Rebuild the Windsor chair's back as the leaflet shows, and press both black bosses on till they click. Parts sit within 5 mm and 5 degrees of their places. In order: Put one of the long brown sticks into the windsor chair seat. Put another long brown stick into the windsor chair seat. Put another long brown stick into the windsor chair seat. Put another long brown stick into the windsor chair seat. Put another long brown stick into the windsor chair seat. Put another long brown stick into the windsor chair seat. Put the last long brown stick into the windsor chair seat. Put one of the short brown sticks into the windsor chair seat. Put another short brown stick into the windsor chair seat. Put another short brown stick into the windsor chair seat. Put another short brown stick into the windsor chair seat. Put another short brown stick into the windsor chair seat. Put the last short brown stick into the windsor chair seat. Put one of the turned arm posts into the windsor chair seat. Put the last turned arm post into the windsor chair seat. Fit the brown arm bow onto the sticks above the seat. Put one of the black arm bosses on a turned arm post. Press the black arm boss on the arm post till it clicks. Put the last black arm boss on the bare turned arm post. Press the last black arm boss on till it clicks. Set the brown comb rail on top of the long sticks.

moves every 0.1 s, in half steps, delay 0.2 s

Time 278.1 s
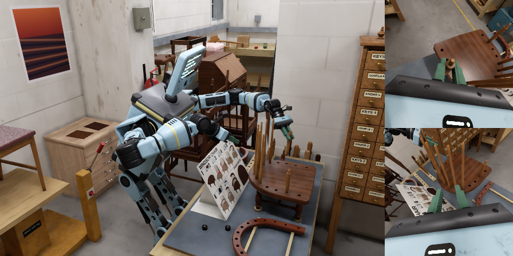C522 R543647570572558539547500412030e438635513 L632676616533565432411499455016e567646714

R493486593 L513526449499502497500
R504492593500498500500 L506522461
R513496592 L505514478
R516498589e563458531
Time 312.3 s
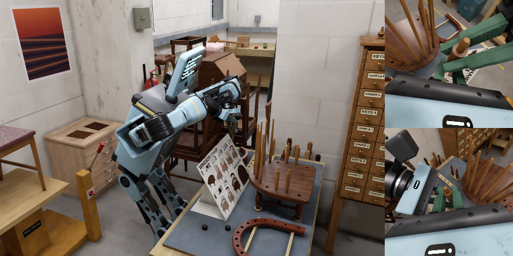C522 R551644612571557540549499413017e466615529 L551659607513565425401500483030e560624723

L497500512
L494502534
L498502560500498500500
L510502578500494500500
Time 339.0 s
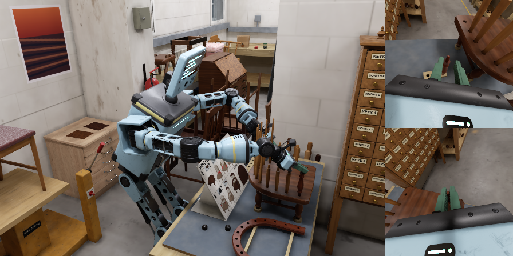C522 R620674538584554499499499400008e497648543 L620707642559554440429500430026e561652742

R498512499
R500510500
R499508502
hold
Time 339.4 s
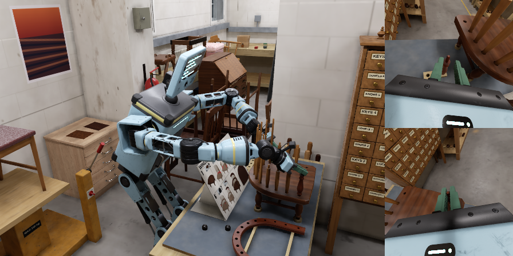C522 R620676538584554500500500400008e496649542 L620707642559554440429500430026e561652742

R500502500
hold
hold
L511510489
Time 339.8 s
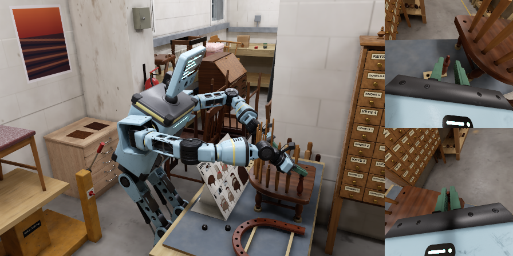C522 R619677538585553500500500400008e496649542 L620707642559554440429500430026e561652742

L525520478498498499500
L531524474
L527520477
L515512485
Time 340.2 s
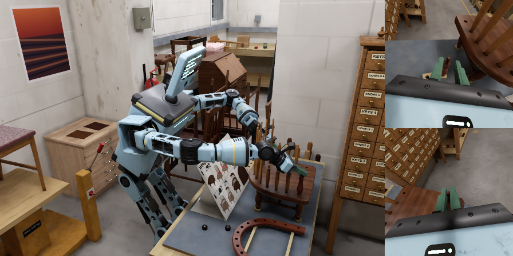C522 R619677538585553500500499400008e496649542 L623709639559554440429499429026e562654739

hold
L500500500
R500502500500500500518 L500498500500500500474
hold
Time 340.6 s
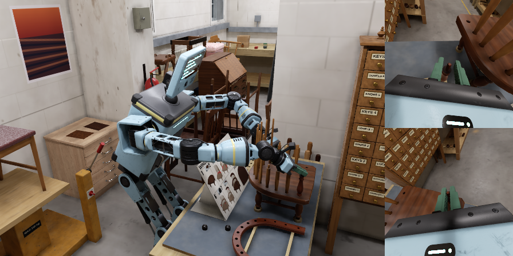C522 R619677538585553500500499400008e496649542 L626712636560553440429499429026e563656734

L500500500
hold
hold
hold
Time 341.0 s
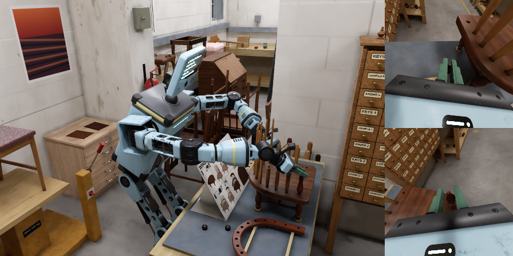C522 R619678538585553500500499400026e496649542 L626712636560553440429499429008e563656734

hold
R478490501e476478475 L500478500e500478500
R454476502500502500536 L500454500e499460502
R434456496500504500500 L500430500e497446501
R429442498501506503500 L498418499
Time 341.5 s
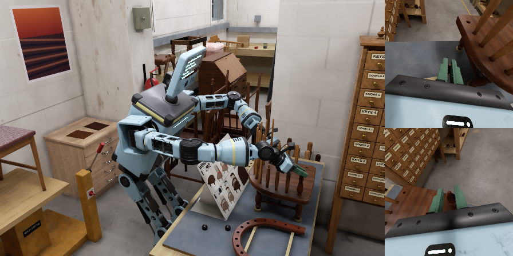C522 R618677539585553500500499400026e494647540 L627711636560553440429499429008e563654735

R432426497502512505500 L498408495502502501500
R434416498501514507500 L499404491502506501500
R434408496501516507500 L499398487500508500500e485422494
R432410495501516507500 L501400481500508500500e485424485
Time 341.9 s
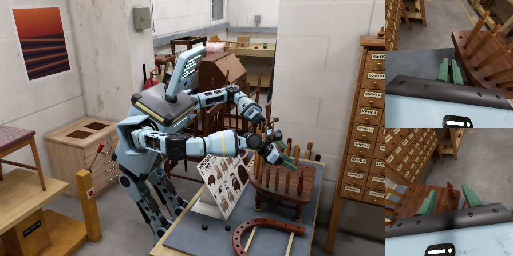C522 R602662538583555494493500400062e478633529 L626690635559554439429499430008e562638735

R427416493501518507500 L517410466502508501500e494444463
R420426488503518508500 L535430448502506501500e504466439
R409446479503518508500 L553458431
R401468473502518510500 L565484423
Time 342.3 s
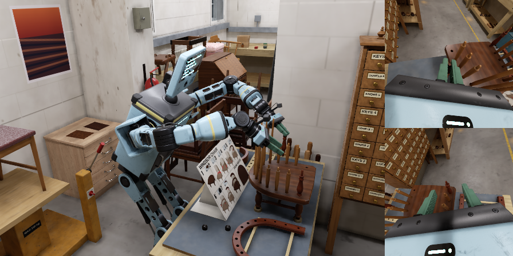C522 R586643537580559484481500402062e468623526 L629670629555554436424499435008e560626727

R399496466503518508500 L568498422
R402520465502516505500 L564502425
R405542462501512507500 L547512431
R409554459503512508500e422532474 L528520438
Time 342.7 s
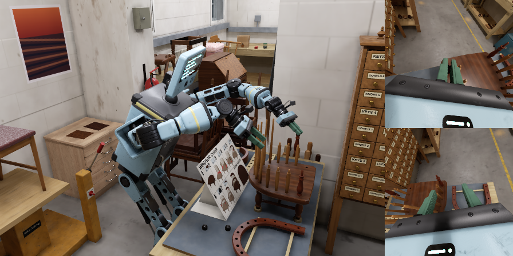C522 R567638532574562476469500405062e455621521 L641666615554554436424499435008e564630711

R411562458504512506500e418534478 L515524448
R412562461502510505500 L506526459
R412564461502510505500 L504516476
R412562461503510503500 L501506492
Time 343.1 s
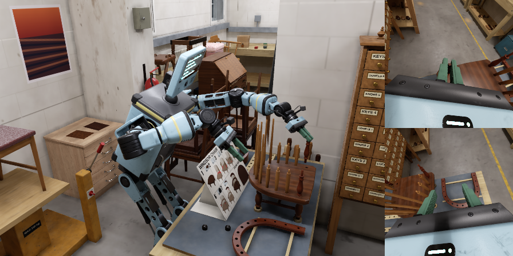C522 R545650522569566470459500409062e433631514 L648670600554554436424499435008e564640689

R412562461502510505500
R412562461502512505500
R414564462502512505500
R414564462502510505500
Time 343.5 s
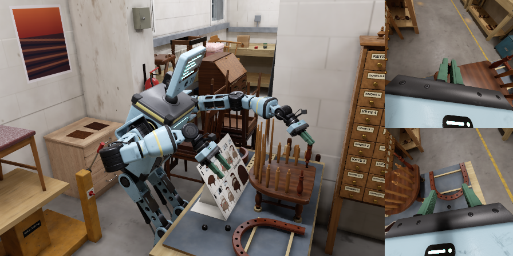C522 R526664513564568466453500412062e415644513 L649672598555554436424499435008e563641688

R412562461502510505500 L500500500
R412560461503510503500
R412562461503512503500
R412560463502512505500e429556544
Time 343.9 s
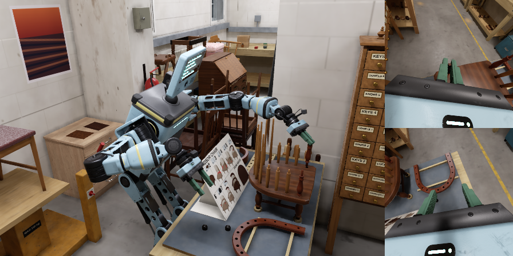C522 R507677504559571462445500416062e397656519 L649672598555554436424499435008e563641688

R408554466502512505500e433556550
R403548468505516504500
R394538473506520507500
R390522477506522507500
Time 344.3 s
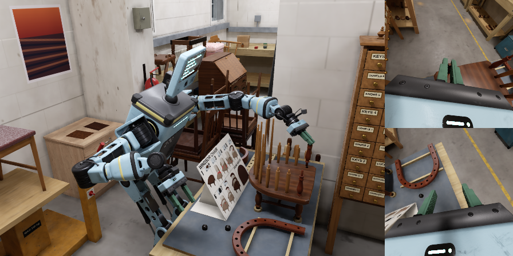C522 R489688497555573458439500421062e385665526 L649672598555554436424499435008e563641688

R389508486508524506500e448532563
R388496492510526507500e455528559
R387482500510528507500e461520557
R389470505509530508500e469512548
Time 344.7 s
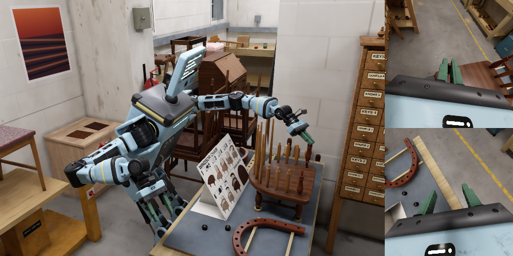C522 R466694492544577454427501432062e371673540 L649672599555554436424499435008e563641688

R394462509512532507500e472504540
R395456512512532507500e477498534
R396454515512530507500e481496529
R401456514512530507500e480488526
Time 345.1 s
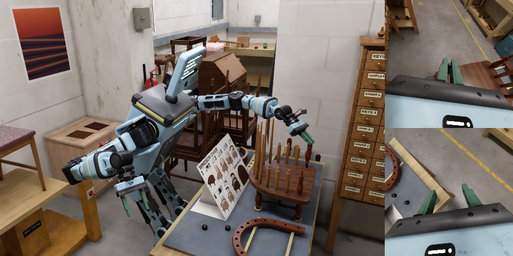C522 R438687493528583452412502452062e362676553 L649672599555554436424499435008e563641688

R417464513508526506500e480476526
R438474508507518505500e482468523
R468486504e487476514
R491494501502504501500
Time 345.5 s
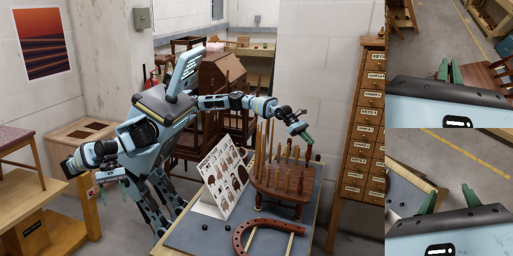C522 R418679496515587454404500471062e358672560 L649672599555554436424499435008e563641687

hold
hold
hold
R500500500
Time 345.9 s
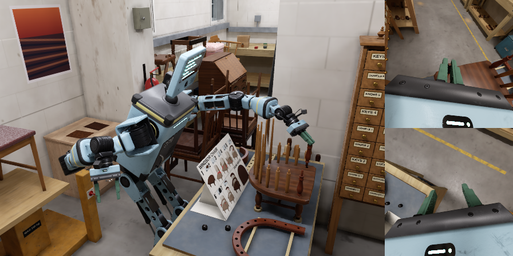C522 R416677496513588455404500473062e357671560 L649672599555554436424499435008e563641688

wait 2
L501502498
L500504496498502499500
L498508495
L499510497497500501500
L500510500
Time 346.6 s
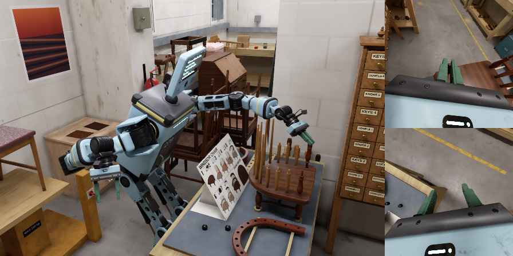C522 R416677496513588455404500474062e357670560 L649672598554553435424499435008e563642687

L500510500
L498512499
L499510497
L499508497
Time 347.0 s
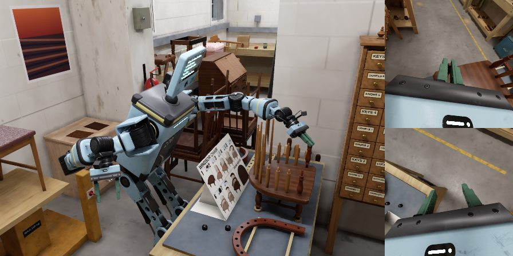C522 R416677496513588455404500473062e357671560 L649674598554553435424498435008e564643688

L498510499
L498510499
L500510500
L501510498
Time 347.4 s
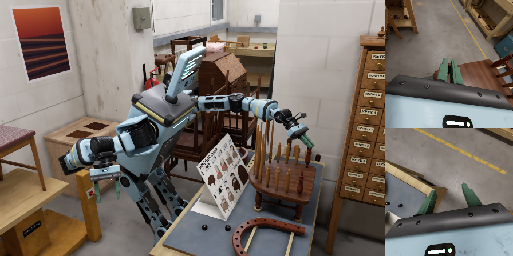C522 R416677496513588455404500474062e357671560 L649677598554553435424499435008e564644688

L499512497
L498508499
hold
hold
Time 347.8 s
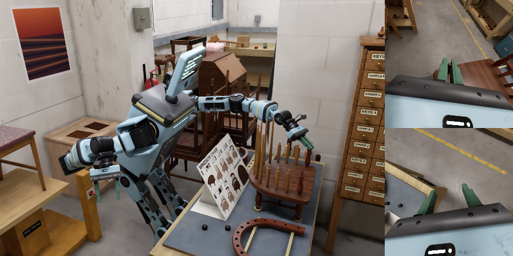C522 R416677496513588455404500474062e357671560 L649679598554553435424499435008e564645687

L500500500500500500500
hold
hold
hold
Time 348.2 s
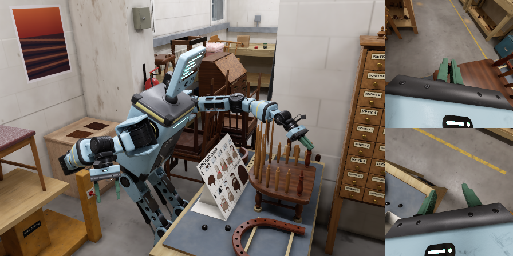C522 R416677496513588455404500474062e357671560 L649679598555553435424499435008e564645688

L500500500500500500518
hold
hold
hold
hold
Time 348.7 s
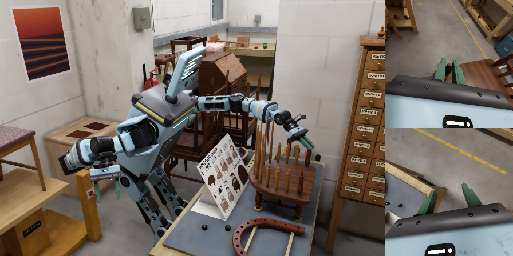C522 R416677496513588455404500474062e357671560 L649679598555553435424499435026e564644688

L494498508
L483496519
L475484533499500502500
L468470541
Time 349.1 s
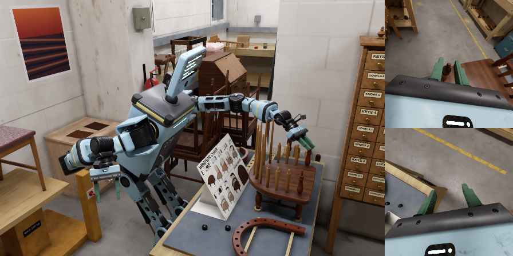C522 R416677496513588455404500474062e357671560 L648679598555553435424499435026e564644689

L469452537
L478438527
L487442516
L492456509502500501500
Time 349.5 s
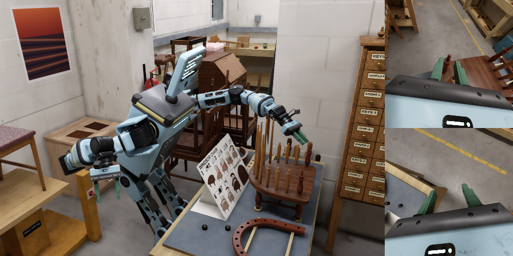C522 R416677497513588455404500473062e357671560 L642672606554552434424498435026e565634702

L496476505
hold
L500500500
L500500500
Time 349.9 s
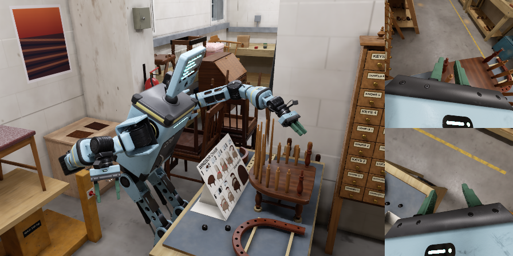C522 R416677496513588455404500474062e357671560 L640662608554553435424498435026e563629705

hold
B500499504
B499497512
B497495523
B496492534
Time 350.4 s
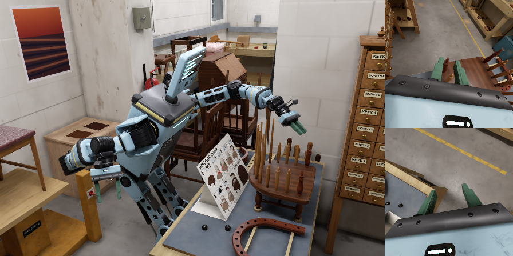C522 R418677496513588455404500472062e358671558 L640662611555553436425498434026e562629707

B495489544
B494487552
B494486559
B494484567
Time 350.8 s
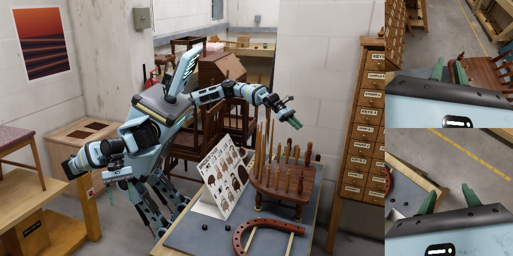C522 R435677491519588457408500460062e368671545 L641662633563553443434498425026e552629718

B493483572
B492482575
B492481577
B492481579
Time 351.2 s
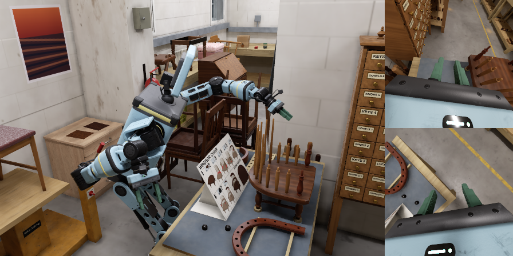C522 R466677487528588462419500441062e389670526 L636662670574553458451498413026e531629735

B493481577
B493482575
B493483571
B493484565
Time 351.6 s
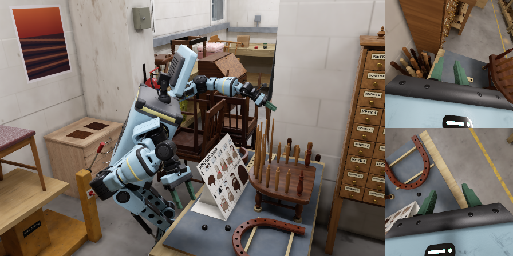C522 R500677491536588470435500424062e416670510 L622662709581553477474498404026e504629747

B494486558
B495488550
B496490541
B497493531
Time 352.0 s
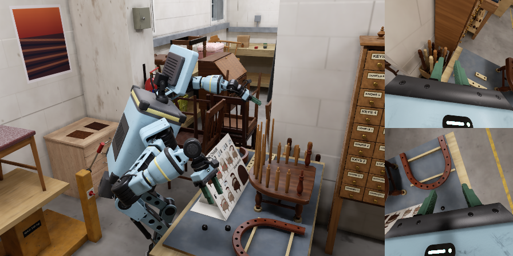C522 R522677498540588476449500414062e433670504 L606662734584553490490498401026e486629751

B498496521
B499498510
hold
hold
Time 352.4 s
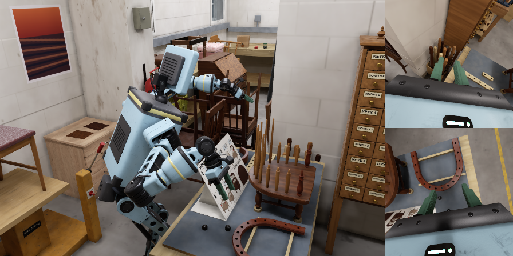C522 R533677504542588479456500410062e447670501 L597662746585553498498498400026e474629752

R519506486502500505500 B500500500
R539510469505500509500
R561518454505500513500e555478482
R573528446506498516500e571472482
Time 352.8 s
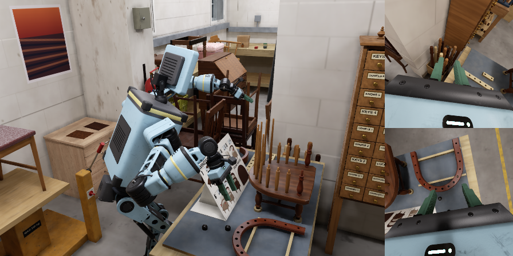C522 R536678502540590481456500410062e448669501 L597662745585553498498498400026e474629752

R570548453508498517500e568478488
R557564468506500516500e555486493
R541566480505500513500e543490496
R530568485504500510500e533496499
